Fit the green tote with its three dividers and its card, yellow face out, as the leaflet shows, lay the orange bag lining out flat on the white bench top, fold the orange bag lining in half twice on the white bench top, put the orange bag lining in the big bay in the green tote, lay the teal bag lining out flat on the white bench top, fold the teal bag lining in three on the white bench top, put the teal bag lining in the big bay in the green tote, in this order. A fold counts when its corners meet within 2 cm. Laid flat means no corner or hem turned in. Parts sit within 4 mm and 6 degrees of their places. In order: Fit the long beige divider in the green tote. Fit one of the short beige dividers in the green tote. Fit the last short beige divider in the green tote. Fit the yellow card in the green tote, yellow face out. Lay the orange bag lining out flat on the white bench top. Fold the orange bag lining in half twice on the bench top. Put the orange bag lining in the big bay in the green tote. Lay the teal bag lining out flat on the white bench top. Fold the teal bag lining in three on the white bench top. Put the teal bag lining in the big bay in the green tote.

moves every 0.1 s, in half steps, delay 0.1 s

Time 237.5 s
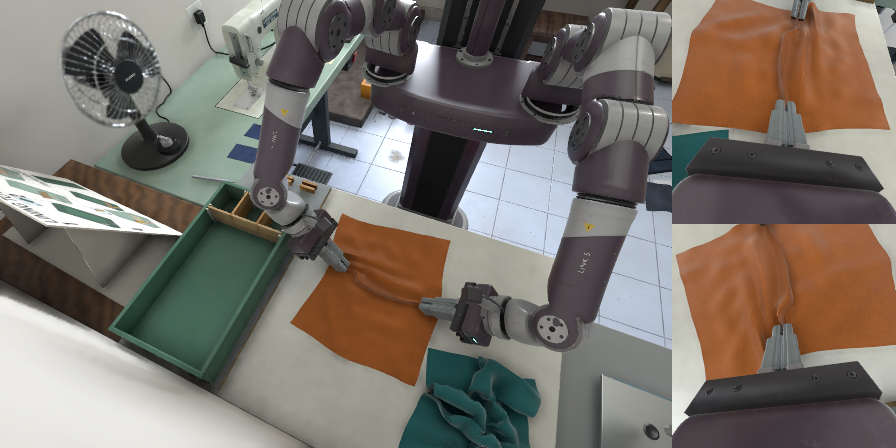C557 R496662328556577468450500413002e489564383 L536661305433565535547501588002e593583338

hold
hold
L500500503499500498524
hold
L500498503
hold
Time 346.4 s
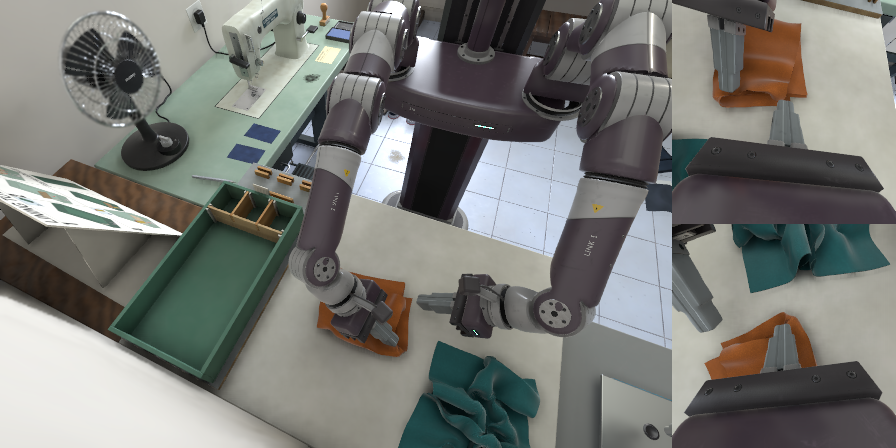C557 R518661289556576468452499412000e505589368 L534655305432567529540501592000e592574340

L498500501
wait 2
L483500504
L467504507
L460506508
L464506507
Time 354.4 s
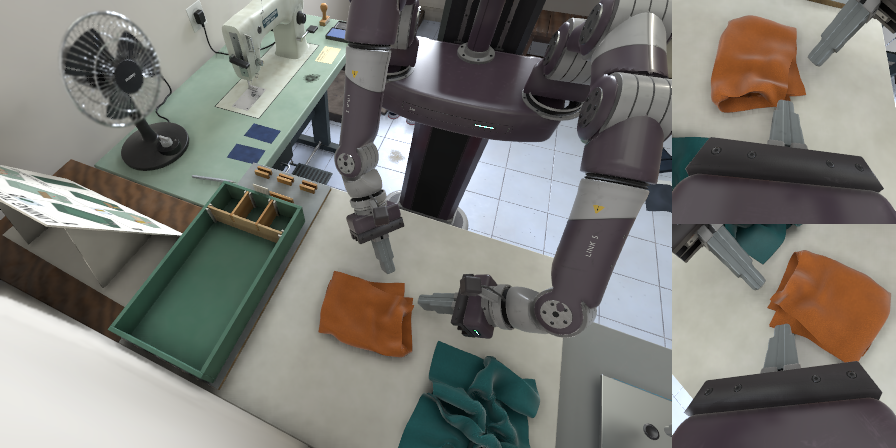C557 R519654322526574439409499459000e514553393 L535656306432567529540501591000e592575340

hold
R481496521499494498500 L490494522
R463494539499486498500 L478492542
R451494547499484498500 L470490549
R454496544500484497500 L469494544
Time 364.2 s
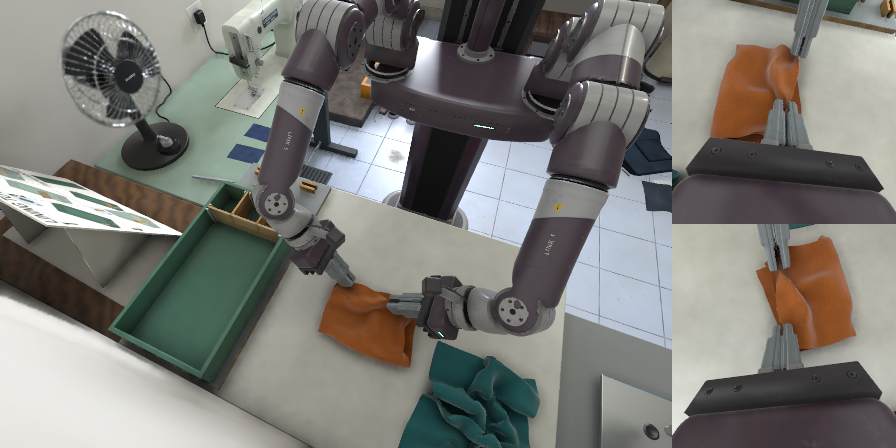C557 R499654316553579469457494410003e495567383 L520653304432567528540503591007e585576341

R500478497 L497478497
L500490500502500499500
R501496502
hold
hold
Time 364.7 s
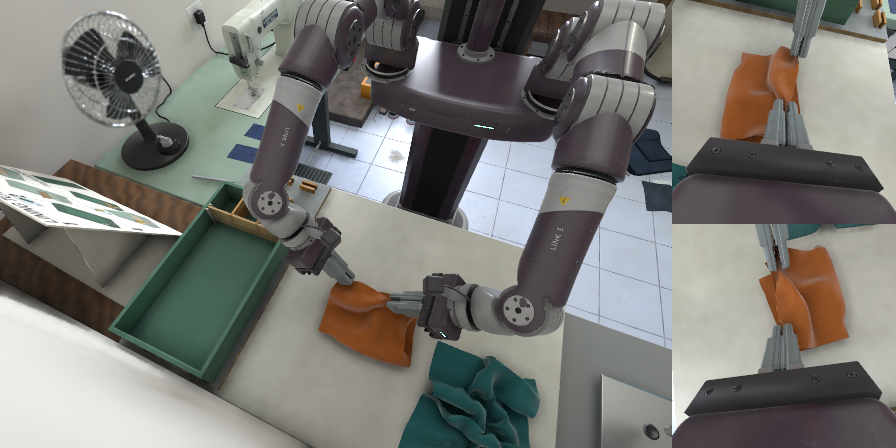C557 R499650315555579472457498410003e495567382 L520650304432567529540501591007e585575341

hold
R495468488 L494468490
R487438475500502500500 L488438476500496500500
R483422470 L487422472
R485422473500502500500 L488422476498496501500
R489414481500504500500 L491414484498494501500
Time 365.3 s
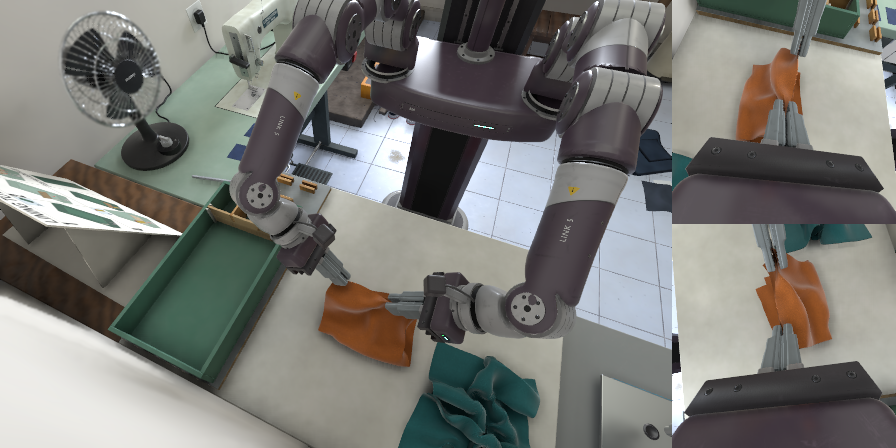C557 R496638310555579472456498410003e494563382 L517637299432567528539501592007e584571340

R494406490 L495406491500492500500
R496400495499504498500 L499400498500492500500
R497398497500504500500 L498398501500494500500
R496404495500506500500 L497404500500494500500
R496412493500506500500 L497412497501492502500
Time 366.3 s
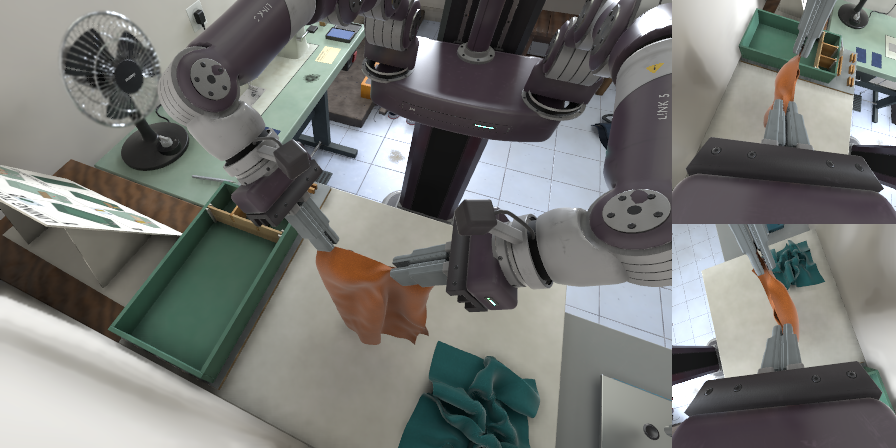C557 R492596305552579467447499415003e496552384 L515595295429567519527501596007e586553346

hold
hold
hold
L504498505
R503498503
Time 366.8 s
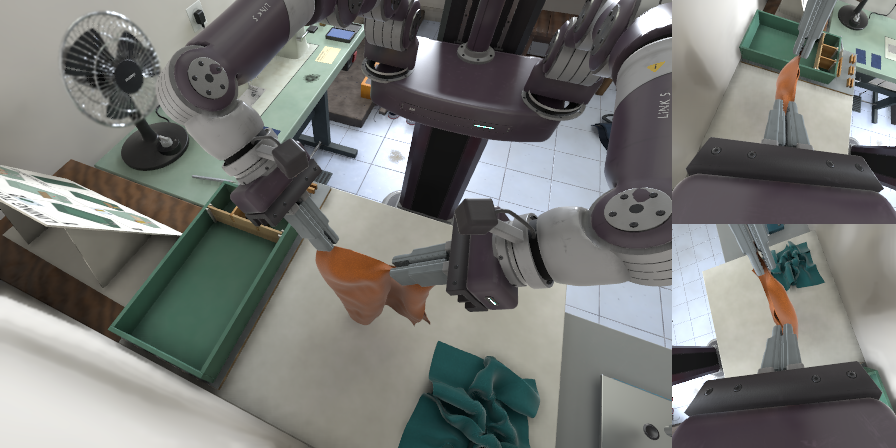C557 R492596305552579467448499415003e496552384 L515595295428567520528501596007e586553346

L503496503
hold
R501498504
hold
hold
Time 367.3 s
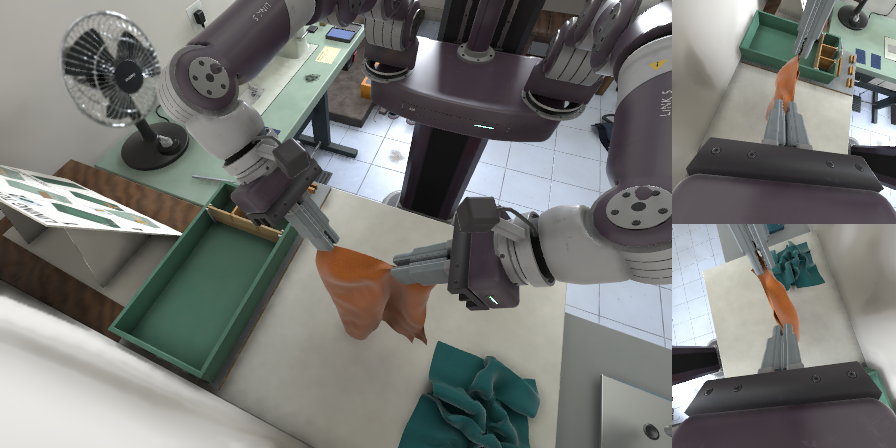C557 R492596305552579467448499415003e496551384 L515595295428567520528501596007e586552346

hold
hold
hold
hold
hold
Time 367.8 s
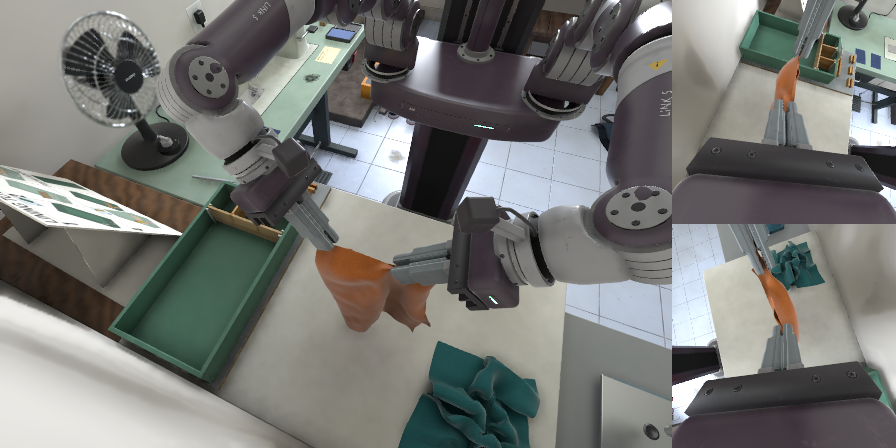C557 R492596305552579467448499415003e496551384 L515595295428567520528501596007e586552346

hold
hold
hold
hold
hold
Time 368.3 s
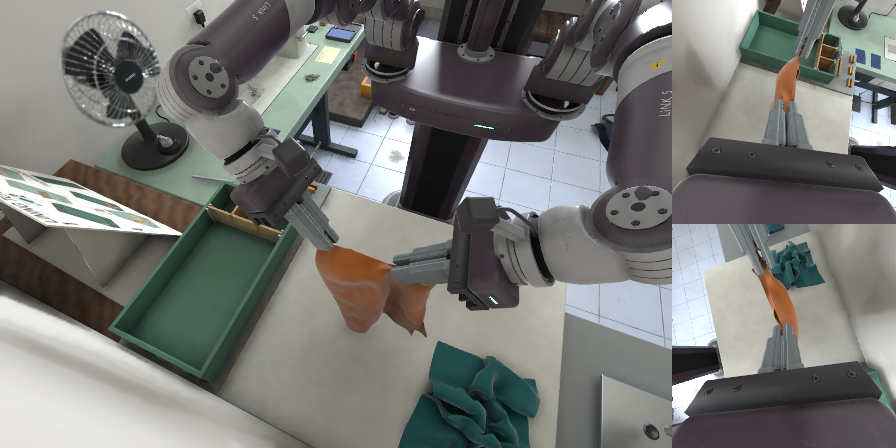C557 R492596305552579467448499415003e496551384 L515595295428567520528501596007e586552346

hold
hold
hold
hold
hold
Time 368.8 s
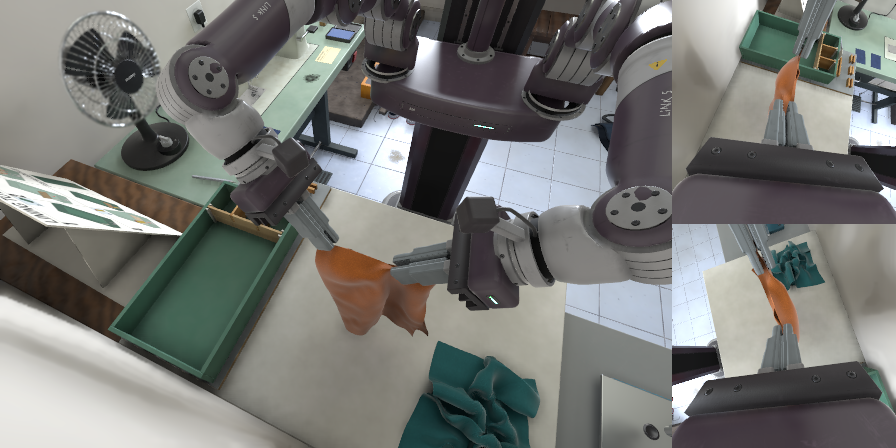C557 R492596305552579467448499415003e496551384 L515595295428567520528501596007e586552346

hold
hold
hold
hold
hold
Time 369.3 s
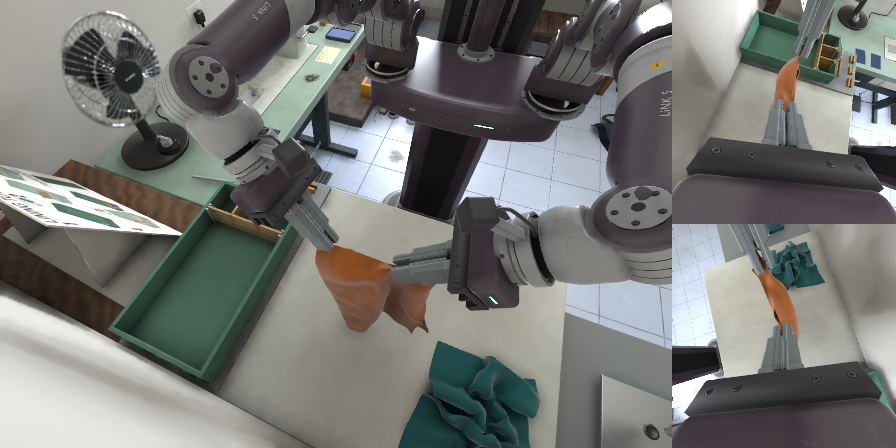C557 R492596305552579467448499415003e496551384 L515595295428567520528501596007e586552346

hold
hold
hold
hold
R506524516500498500500 L506526516500502500500
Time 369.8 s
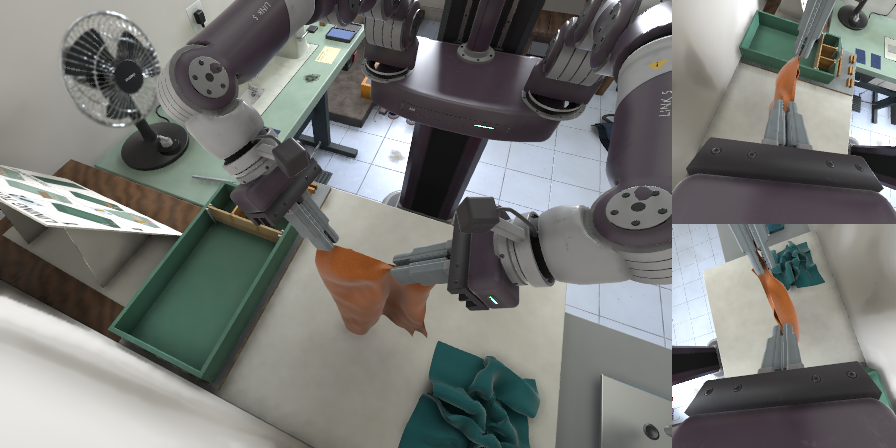C557 R492596305552579467448499415003e496551384 L515595295428567520528501596007e586552346

R511550532500496500500 L511552532500504500500
R521556553500494500500 L521556553500508500500
R528548568500492500500 L530546569499510498500
R533546577500490500500 L536546580500508500500
R533550579501492502500 L537550581500508500500
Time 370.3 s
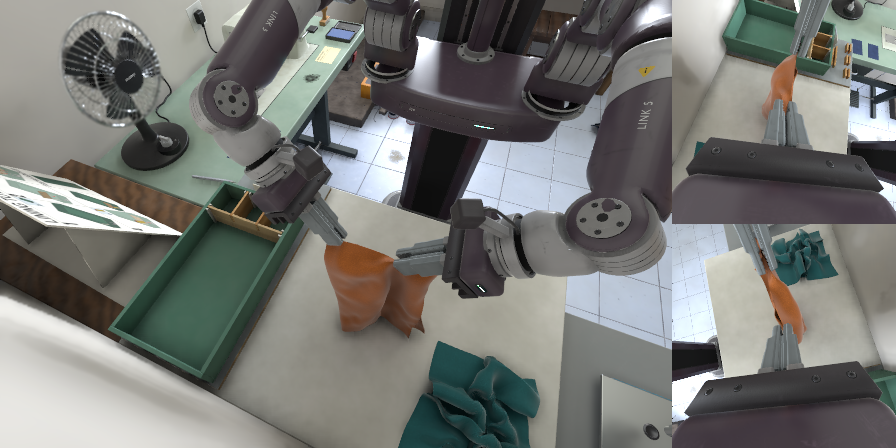C557 R497608316554578469452498413003e499543393 L519607307429567523533502595007e590546354

R533556579501494502500 L536556577502508499500
R533562577503494500500 L535562575502506499500
R532566572 L533568574502504499500e512504527
R530570569503496500500 L534570571502504499500
R528574568 L531572568
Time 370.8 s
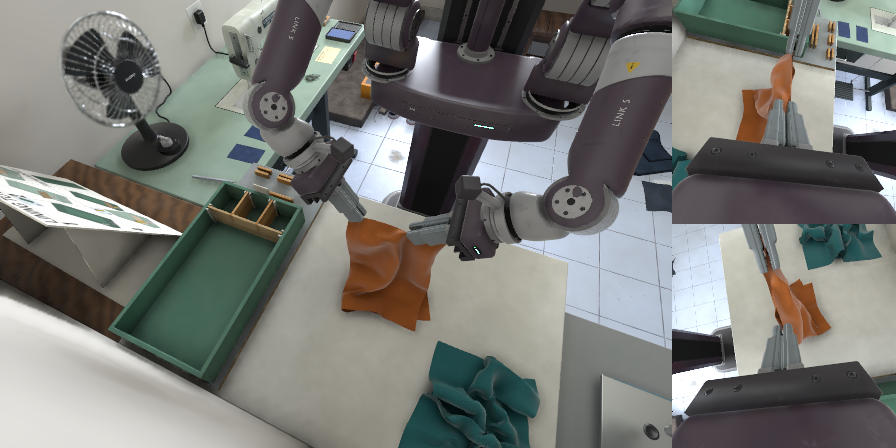C557 R506625336555579471456498410003e503541402 L528624326430567526536502593007e593545362

R527574563500498500500 L529574562
R525578560 L526578559
R522576554 L525578555
R520572549 L523570549
R518564543 L520564543
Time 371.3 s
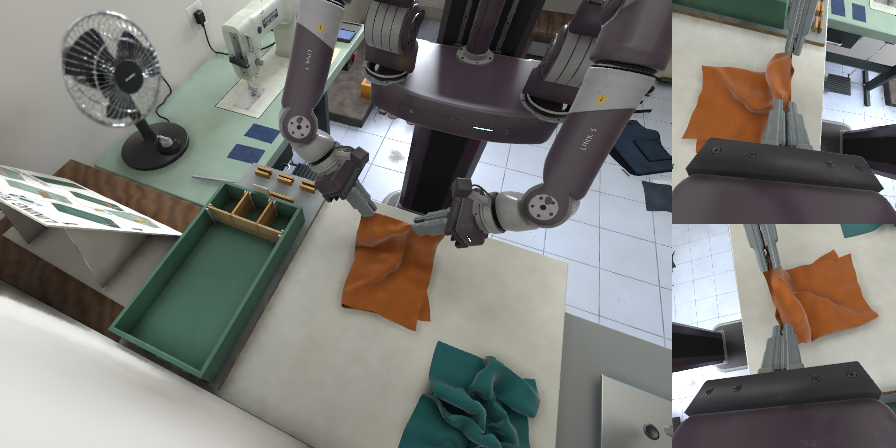C557 R512645351556578472457499410003e503546403 L535645342431567527537501593007e593551363

R517562538 L519562539
R515558537501500502513 L518558537499500498509
R512538529 L515538527
R508516519500500500513 L510516518500500500513
R509504516 L509506516
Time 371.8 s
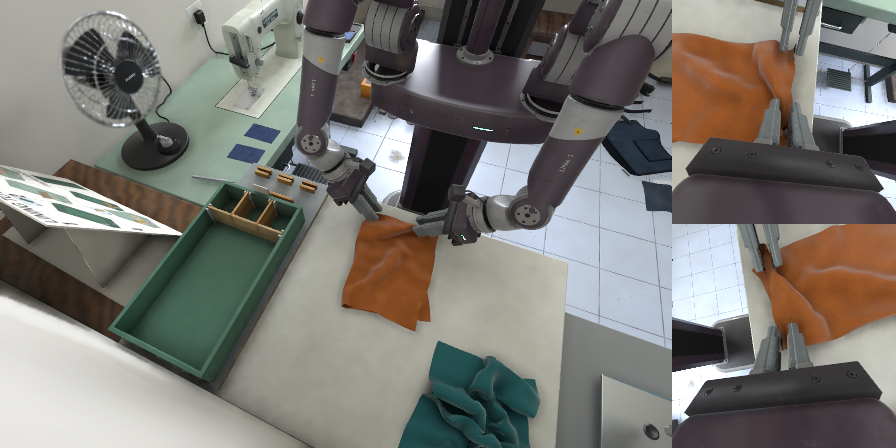C557 R516659360555579472457499410028e501552403 L539658350431567526537502593028e593557362

R510502521500500500503 L510502521500500500503
R513502528 L513500528
R514498532 L516498534
R513482528500502500500 L512482527
R508466519500504500500 L507468518500498500500
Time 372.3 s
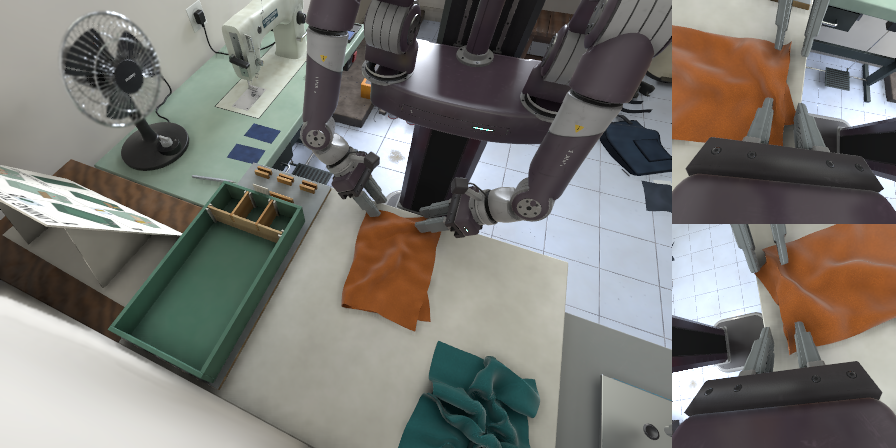C557 R519660366555579472457499410032e503550406 L542659356431567526537501593032e595555365

R501458504500508500500 L500456497500492500500
R495460491499514498488 L494454474500488500487
R492468481499520496500 L484462440502484499500
R488478473499526496484 L475472411503480500487
R486484470498528494500 L471478397501478502500
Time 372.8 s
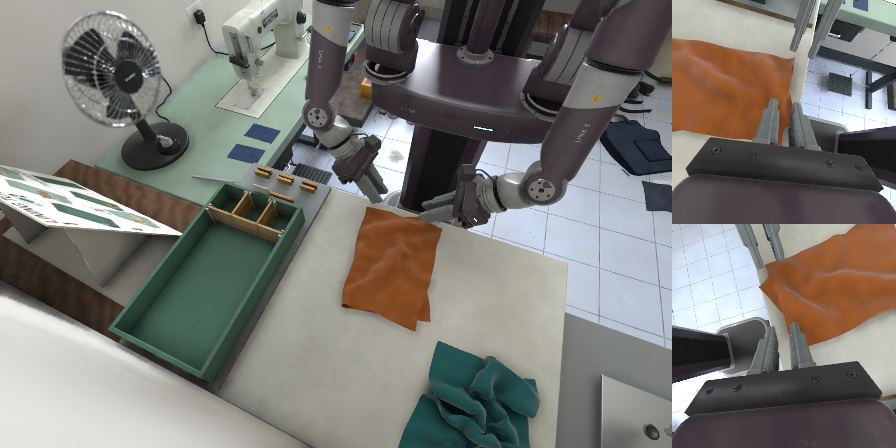C557 R518650365552578465445499416010e506544411 L540649349429568519527501596010e596549366

R486488470498530494490 L471480397500478500490
R484486469496530495500 L471478397500476500500
R487486472496528495500 L474478404498476501500
R491492484497518497500 L485486439498484501500
L496494477
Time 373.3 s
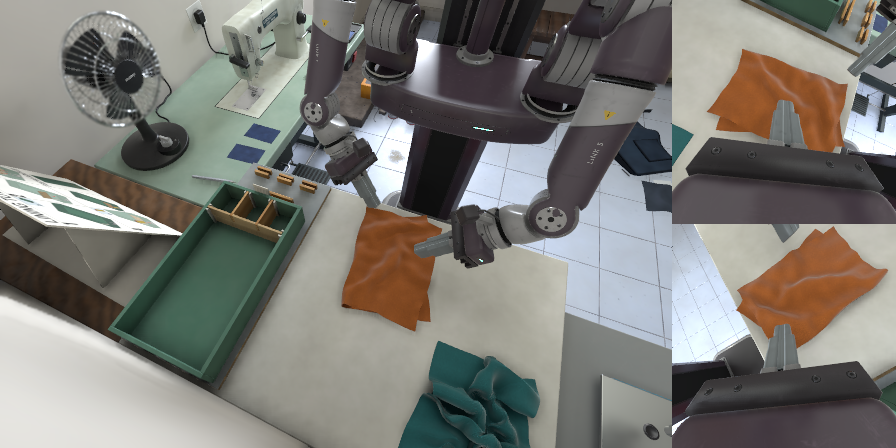C557 R514647357545574450426500433000e507544413 L533644323426567506508500600000e594552359

hold
hold
R509512498507510505500 L491518476498490501500
R513528494513520510500 L479536450498480501500
R516536491517524511500 L474544438500476503500
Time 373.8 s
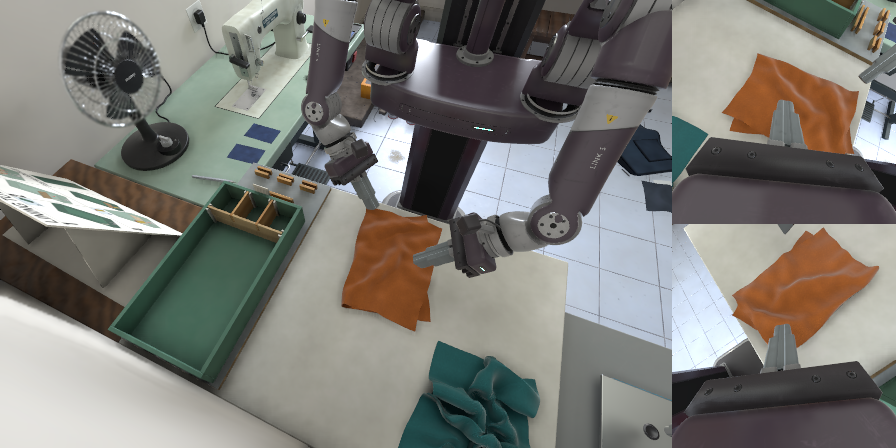C557 R515649356540577450422500438000e509544412 L531646318425567502503500600000e592556357

R516534494519524513500 L477542438498476504500
R516532497519524513500 L477542441498474504500
R516532500516522513500 L479542444498474504500
R510534499509514508500 L486540465497484503500
R504534502 L496536485
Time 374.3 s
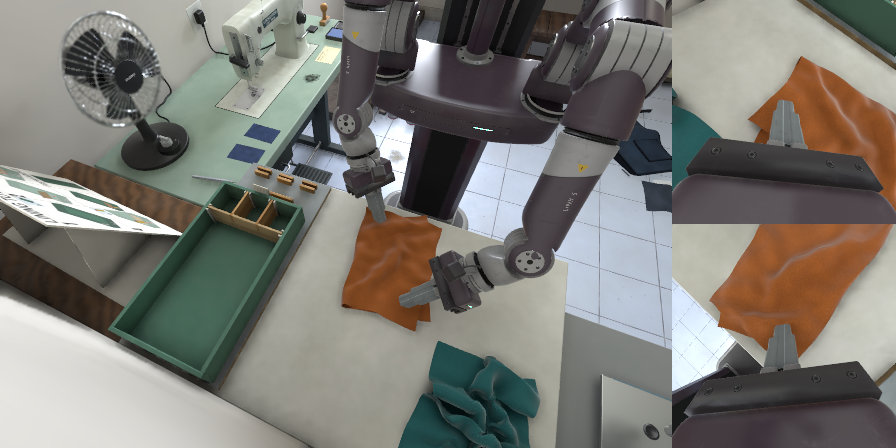C557 R518659355522588457411500455000e516547408 L525657303425564486482500598000e588568350

R501520502 L500522500
R500506503
hold
L501506502
R497502500 L504506502502502499500
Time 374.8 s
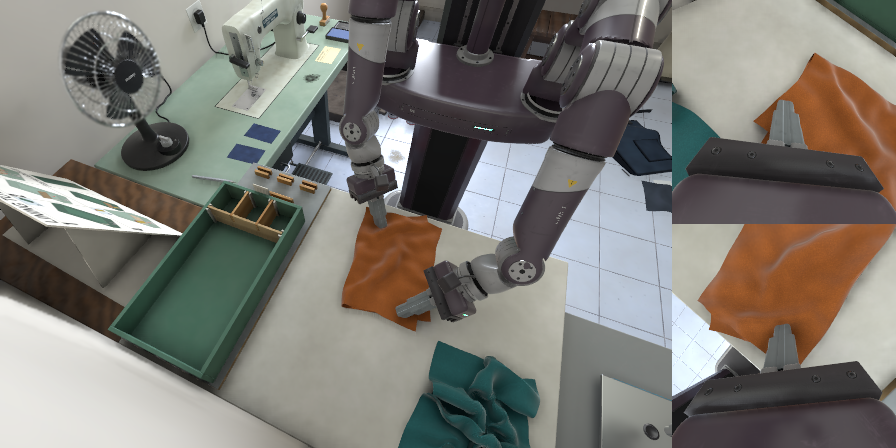C557 R519662354521588457410500456000e516549407 L524661302424564484481501598000e588570350

R473504489 L522506508502512499500
R448504476 L543506514500520497500
R438506466 L554506520500510497500
R439506462501500502500 L552506527503494497500
R441506458 L547504537503486497500
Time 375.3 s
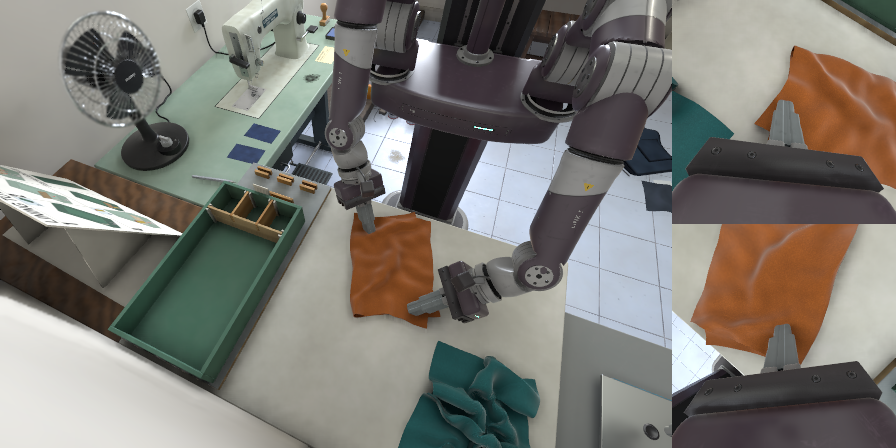C557 R509662349522588457410500456000e508550401 L533661304424564490488502599000e593568350

R443506451 L540506542502484496500
R451504445 L537506547502482496500
R457504440 L531506555502480496500
R466504437 L523506562502482496500
R472504435 L515506568503482497500
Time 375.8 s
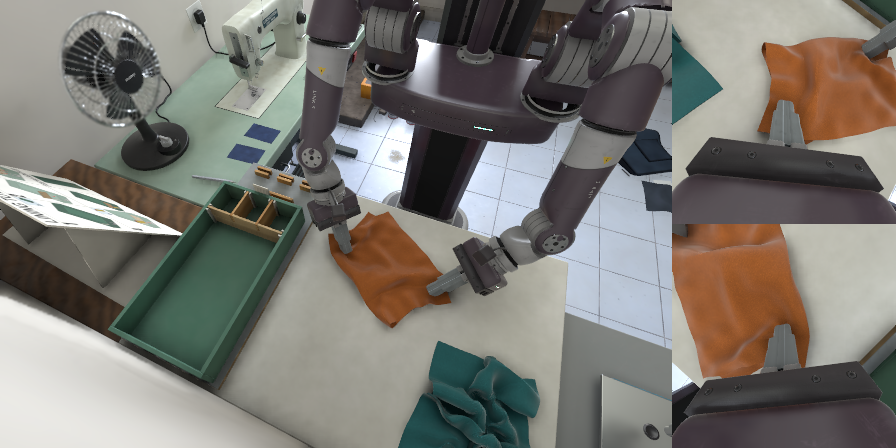C557 R496662335522588458410501456000e501554391 L542661315427565477471502596000e597562361

R480504433 L508506572503482497500
R488504437 L503506568503482495500
R495504460 L500506547
R497504484
L501506507503500500500
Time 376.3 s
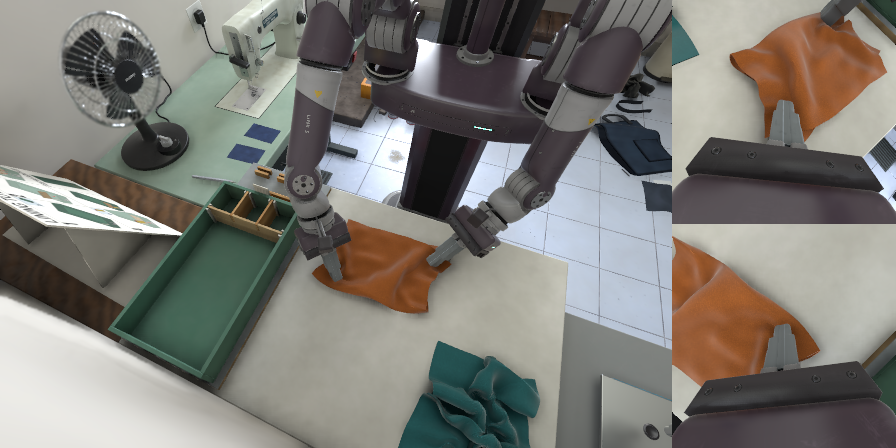C557 R492662322521588458410500456000e499558385 L543661329432566468459502591000e596559372

hold
hold
hold
hold
R500480500 L501484504
R503456503500498500510 L501462504502502499510
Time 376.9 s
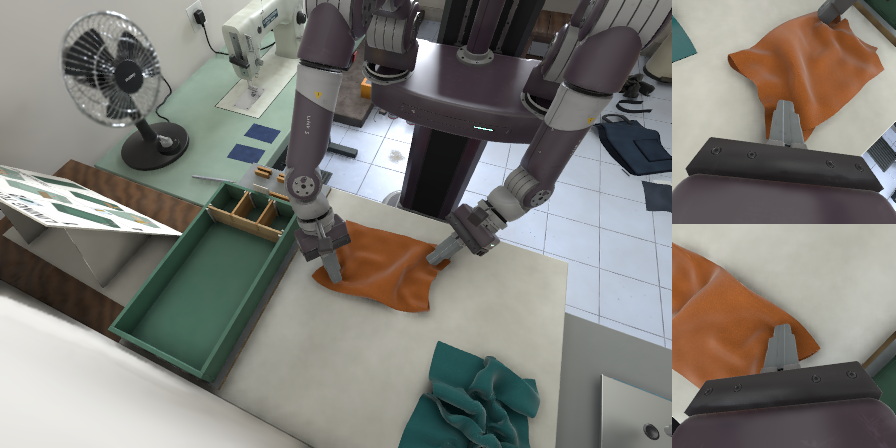C557 R492662322521588457410500456000e500557385 L544661329432566469459501591000e596558372

R511450522496488498508 L501456504499516498508
R522460544493474495516 L505466509500530500512
R529474562494462492500 L505476509500546500500
R533484574494454492517 L505484509500556500510
R537488581491448492500 L508490509500562500500
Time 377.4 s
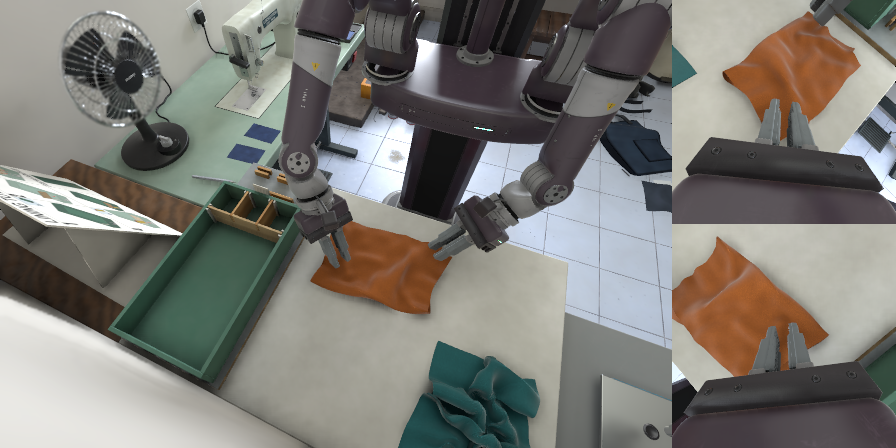C557 R497653331532585459421500439025e499549393 L544652331427567486482502598025e599552367

R540488584489448491510 L511490509500562500510
R539488587491448489500 L512490511500562500500
R535490583492452491500 L513490510500558500500
R524494553496468493500 L511494507502538499500
hold
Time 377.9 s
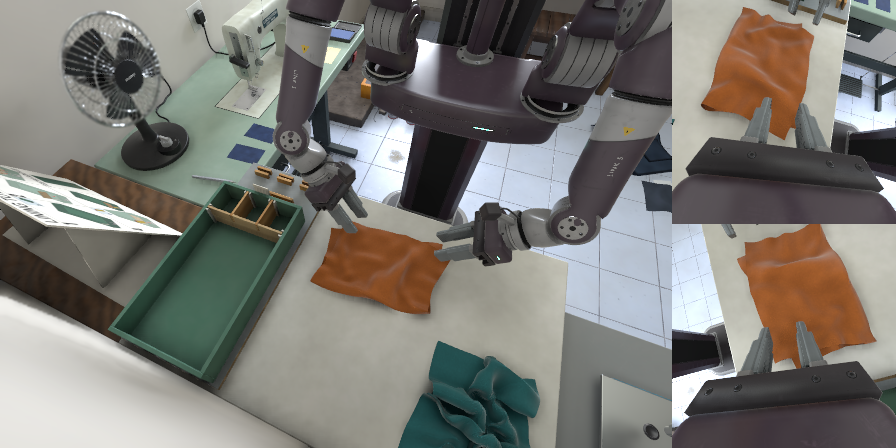C557 R506650351553579470454498411035e497546400 L547650333430567524534502594035e599554356

R502500506502496499500
hold
hold
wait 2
L498500501
hold
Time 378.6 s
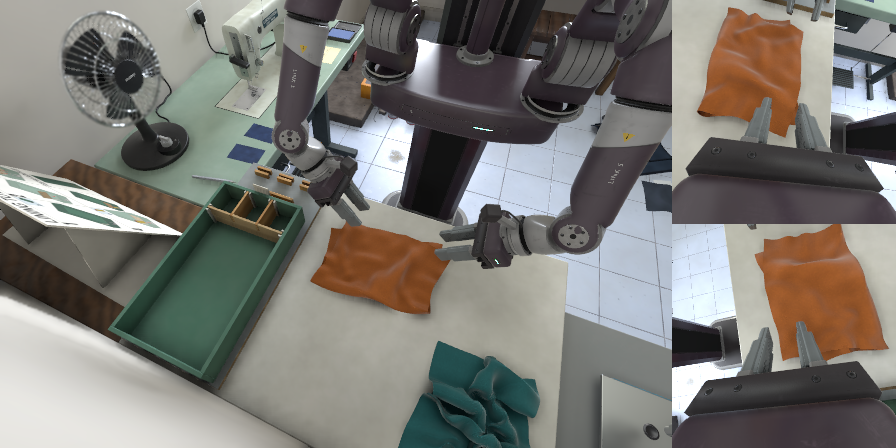C557 R507650352555579472457499410035e497547399 L547650333431567526537501593035e599555356

hold
L501498502
hold
R498508504498498501500 L504506502498502501500
R495524507 L510520502498506501500
R492538509498496504500 L515532503497508503500
R491542511498496504500 L517538501497508503500
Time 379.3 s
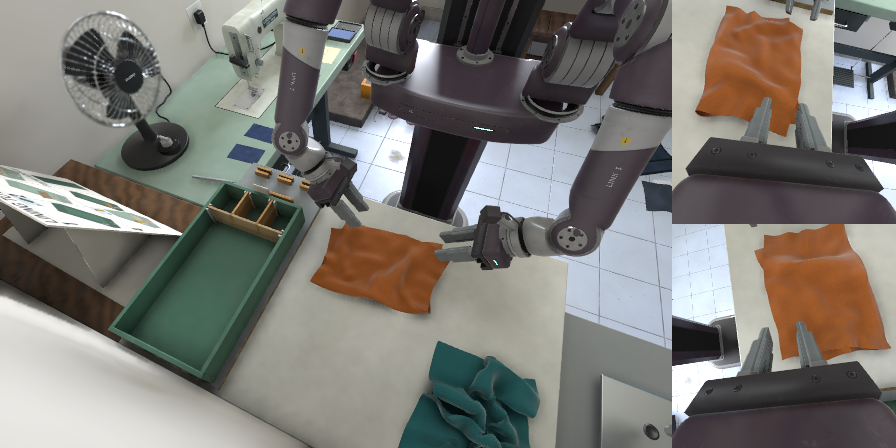C557 R506654353555579473458498409035e495550398 L548653333431567528539502592035e600558354

R493536511498496504500 L514534501
R498526507 L507526502497502500500
R500518503498500501500 L503518503
R500518503 L501516502
R500514503 L501512502500500500500
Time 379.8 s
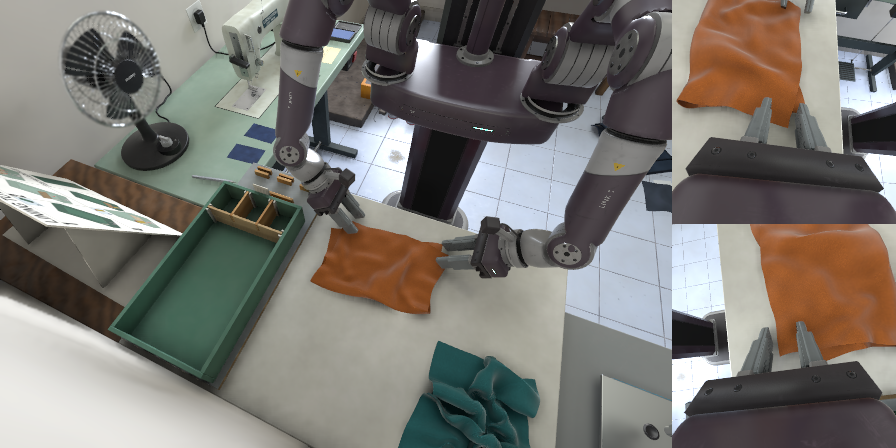C557 R505662354554580473460496408035e493555396 L550660333431567529542504591035e600563351

L501506502
hold
hold
R501508502503500513500 L501504502497500500500
R503508500505502522496 L501506502496500501496
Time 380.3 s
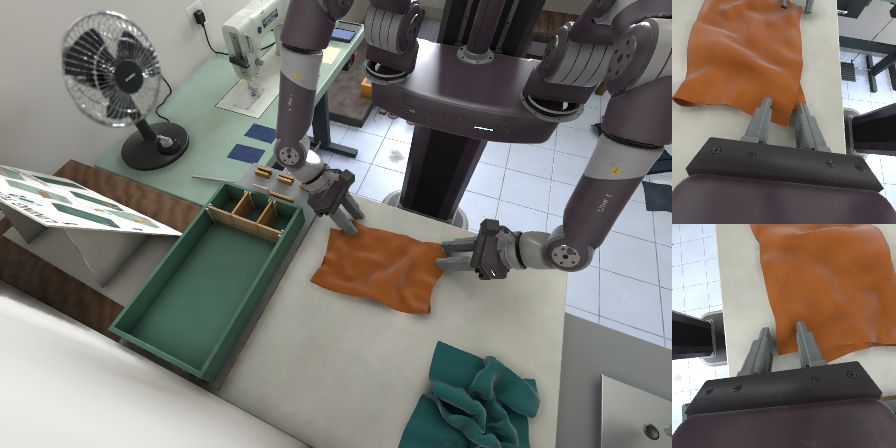C557 R505662354552581472460494409035e494554396 L550661333431566528542505591035e600564351

R502508499504502517500 L500506500
R499506496501500507496 L497506497497500500496
R498506494500500503500 L496506495
R497506490498500501497 L495506491497500500497
R497506490497500503500
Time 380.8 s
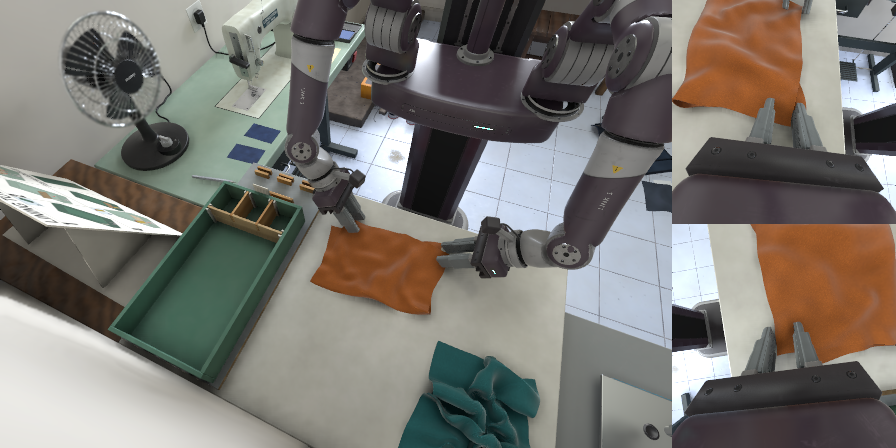C557 R505662355545585473460492409026e497552396 L550661333430566528543506590026e600564351

R498506491497502503497 L495506491494498500497
hold
R499506493502500499497 L495506491500500500497
R499502490514500491500 L494504490515500493500
R499500490530500486497 L493500488530498486495
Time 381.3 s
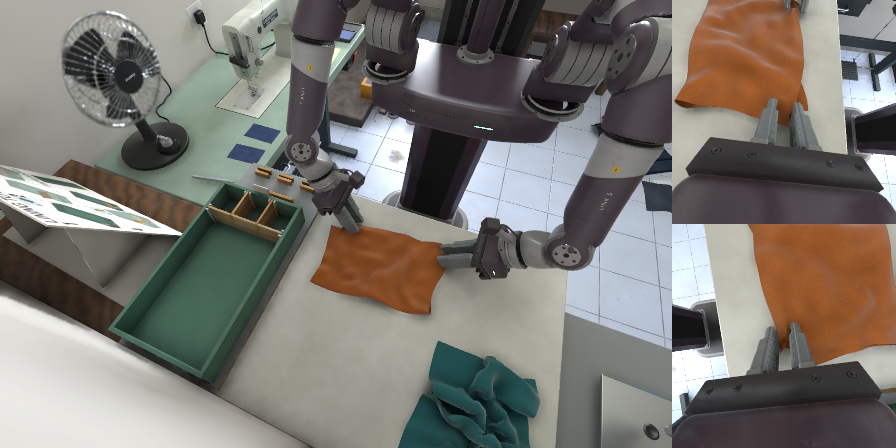C557 R504662354546585476460496409020e496553395 L550661332432567530543502590021e599565350

R498500491540500482500 L495500491539498481500
R498500494541500484500 L496498493539500481500
R499502498528500490500 L497500497525500487500
R500504500 L500502500510500494500
L500504503
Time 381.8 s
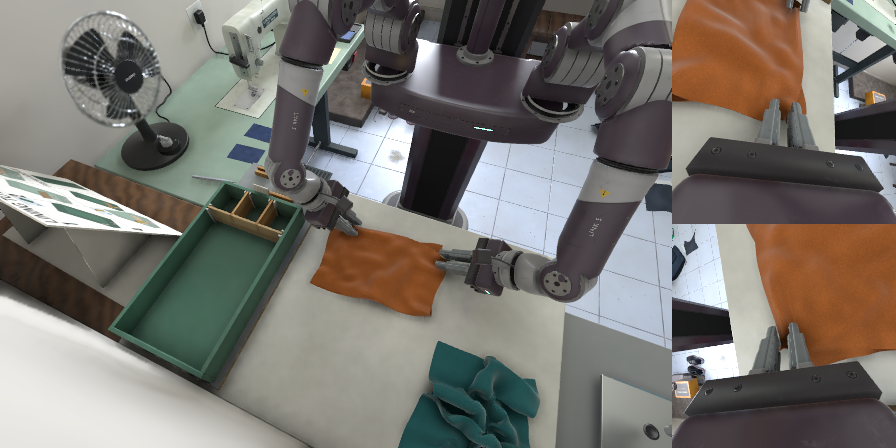C557 R504661352556583498461524411017e493558388 L549660330440564547541475588016e596569344

hold
R501506502498500501494 L500504503497500500495
R500508500488500505500 L498506501488500505500
R502508499475500511496 L497506500475500511496
R500508497460500518500 L497508500460500518500
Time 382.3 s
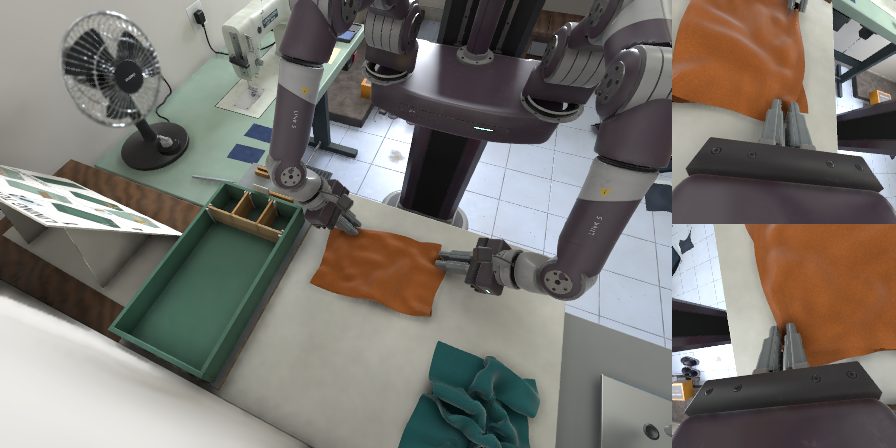C557 R504662351553584490460514409005e494556390 L549661330437566541542484589004e597567345

R500506497454500520500 L498506501454500520495
R499504498470500514500 L500504500469500513500
R498504501490502506495
hold
hold
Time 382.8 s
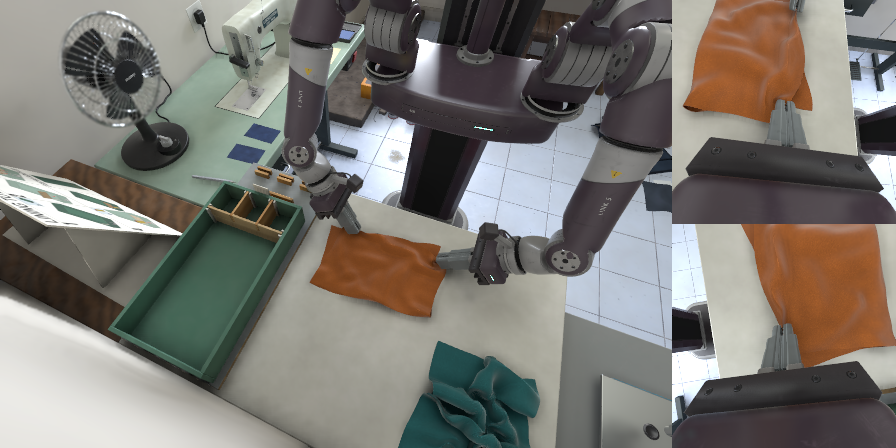C557 R503662351544585471460490409002e496553395 L548661330430566527542508590002e599565350

R500502500
L500500503
hold
hold
hold
R498480494504500499500 L499480496503498497500
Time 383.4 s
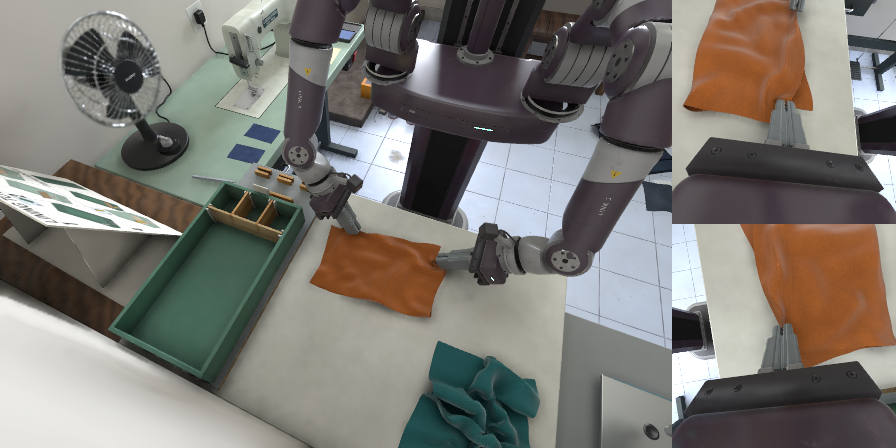C557 R503662351544585471460490409002e496553395 L548661330430567527542508590002e599564350

R494458487509502498500 L498458491507498496500
R491442484510502497500 L496442485507498496500
R492436481509502495500 L493434482506498498500
R488424473505502493500 L489422475504496499500
R484414466500504494500 L484412469
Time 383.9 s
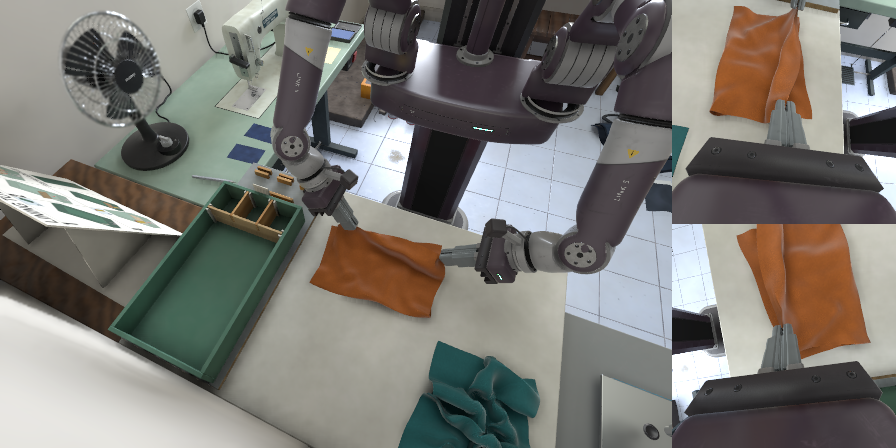C557 R501647346546585476457498410002e498545397 L547646325431567528540502592002e599555352

R484406466 L483408467500496500500
R487404469497502497500 L486406470
R490400479499504496500 L492402481501496502500
R495396491 L496396493501496502500
R502392506499504498500 L502392506498496501500
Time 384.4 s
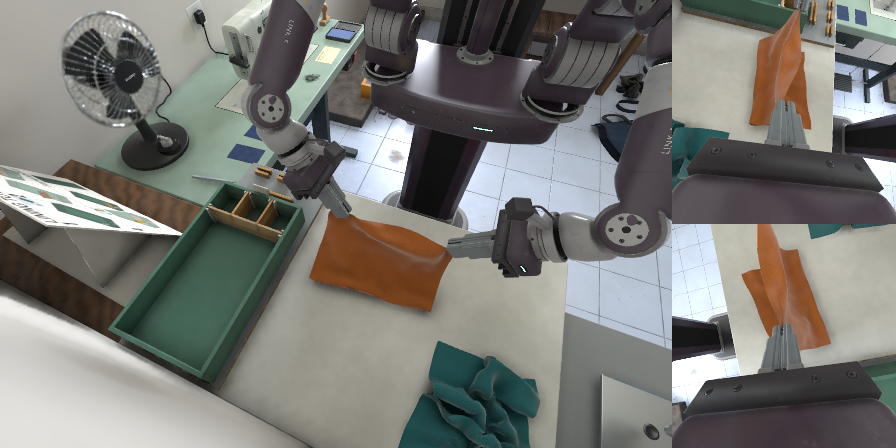C557 R497622339548584474454499411002e501536402 L544621319430567526536501593002e601543358

R507390518 L507392518
R510394528500502500500 L510394528500496500500
R514400535502502499500 L514400535
R520408546502502499500 L519410544501498502500
R524414553502502499500 L521416553501498502500
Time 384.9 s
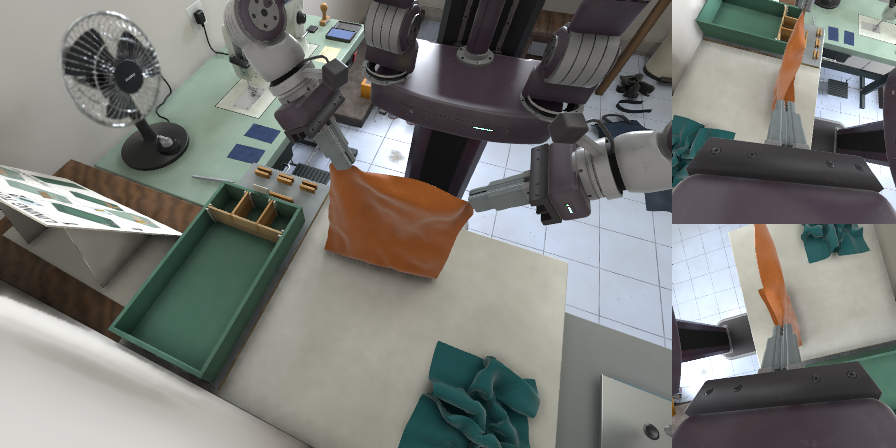C557 R500595346547584472452498413002e509524416 L547594326429567523533502594002e605530374

R525420560502502499500 L525420560503496500500
R524422563 L527424563502496499500
R526434562e521488534 L527436561e520466567
R525446558e535486554 L526446556e518468558
R525454555500500500500e535484554 L524454553
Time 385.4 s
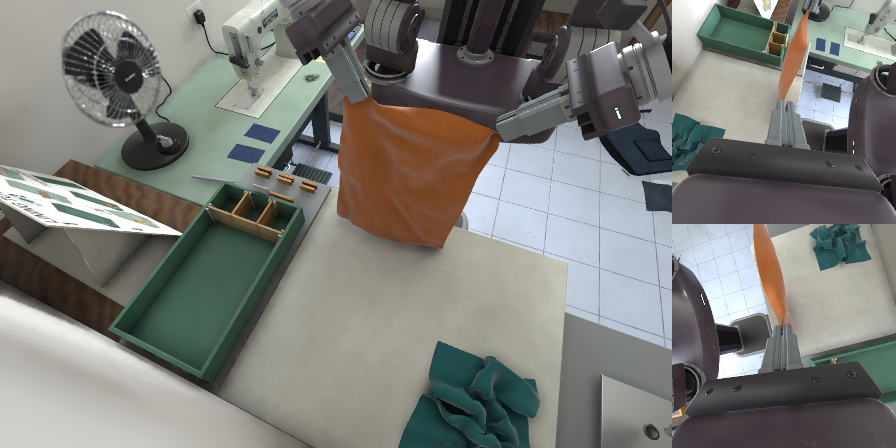C557 R507577361547584472451499413002e519518432 L553576341429567521530502595002e611520393

R524458553e520492530 L523460552e514476554
R517474536 L515476537
R507490515
L500500500
hold
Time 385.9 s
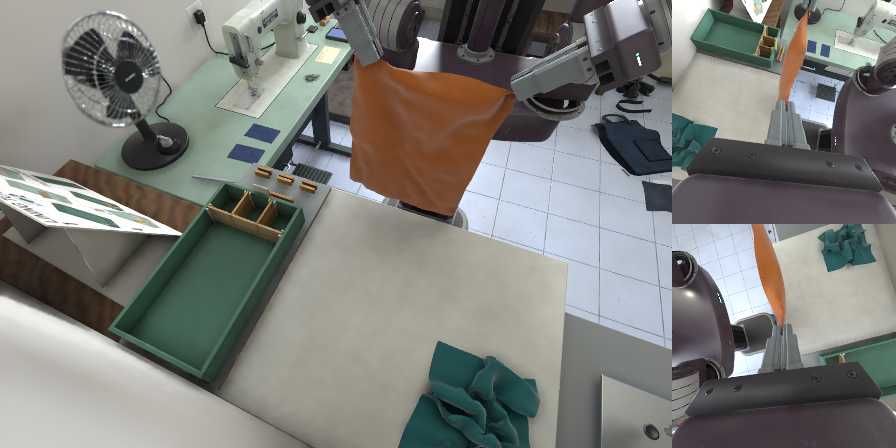C557 R510571369547584472450499413002e524517439 L556570349429567522531502595002e613517401

hold
hold
hold
hold
hold
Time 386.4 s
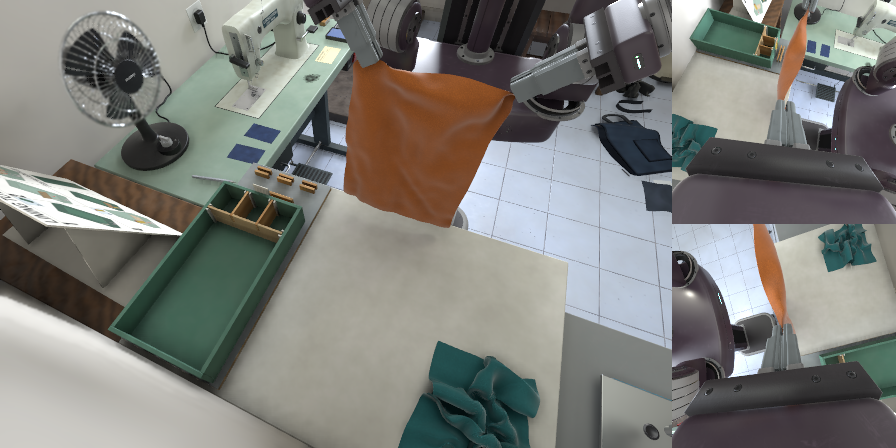C557 R510572369547584472451499413002e524517439 L556570348429567522531502595002e613517401

hold
hold
hold
hold
hold
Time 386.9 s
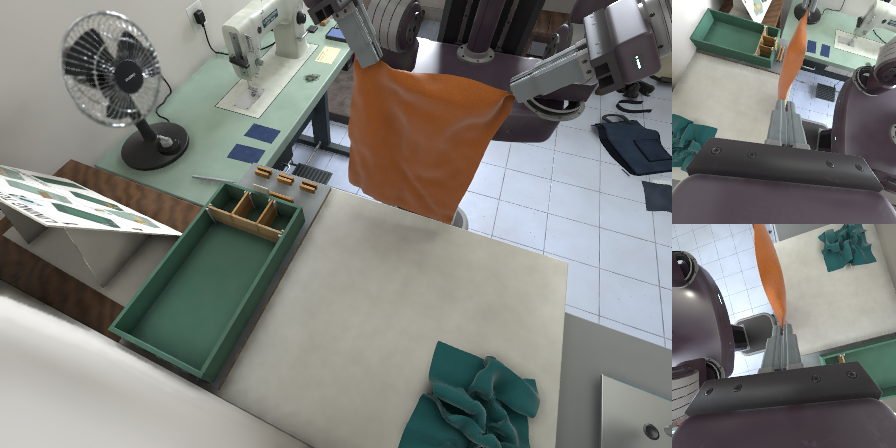C557 R510572368547584472451499413002e524517439 L556570348429567522531502595002e613517401

hold
hold
hold
hold
hold
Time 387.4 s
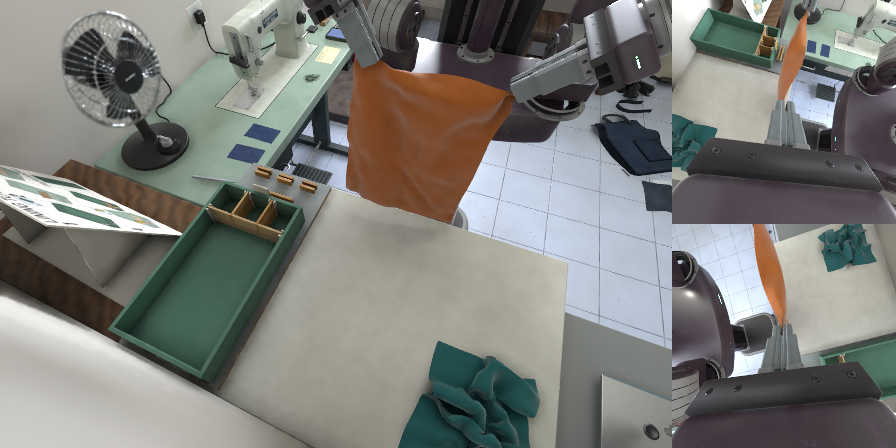C557 R510572368547584472451499413002e524517439 L556570348429567522531502595002e613517401

hold
hold
hold
hold
hold
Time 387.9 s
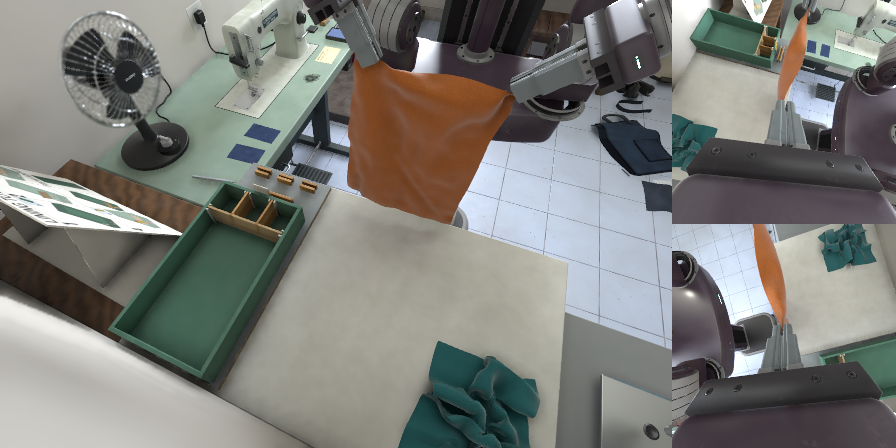C557 R510572368547584472451499413002e524517439 L556571348429567522531502595002e613517401

hold
hold
hold
hold
hold
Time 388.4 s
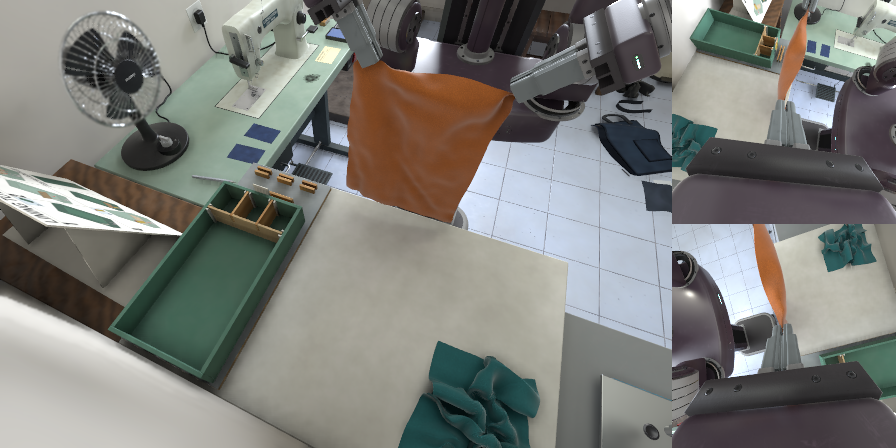C557 R510572368547584472451499413002e524517439 L556571348429567522531502595002e613517401

hold
hold
hold
hold
hold
